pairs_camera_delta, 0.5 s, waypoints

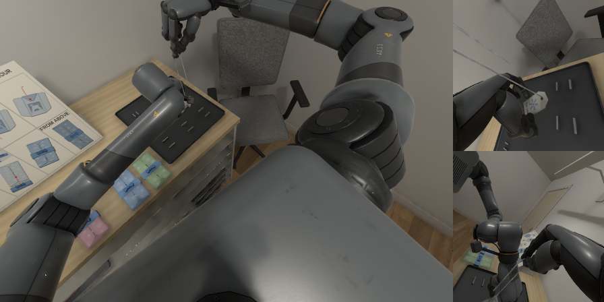R -134 -261 422, -43 64 64, -71 20 -67, 0, tips 15 41 123, 24 48 124, 6 45 63, -14 43 56. L -183 -177 606, -17 40 90, -8 91 -42, 19, tips 17 -22 108, 26 -69 109, 6 -45 63, -14 -43 56. Base. Camera 1419, 0 -45 -89

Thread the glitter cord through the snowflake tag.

R: position x=+3 y=+2 z=+9 thumb thumb_x=+3 thumb_y=+11 thumb_z=-4 index index_x=-1 index_y=-10 index_z=-5 middle middle_x=+0 middle_y=+0 middle_z=+0 ring ring_x=+0 ring_y=+0 ring_z=+0 | L: position x=+1 y=-1 z=-4 rotation rx=-1.0 ry=+1.9 rz=-1.0 grip=-15 thumb thumb_x=+2 thumb_y=-4 thumb_z=-2 index index_x=+0 index_y=+5 index_z=-2 middle middle_x=+0 middle_y=+0 middle_z=+0 ring ring_x=+0 ring_y=+0 ring_z=+0 | base forward=+0 left=+0 turn_left=+0.0
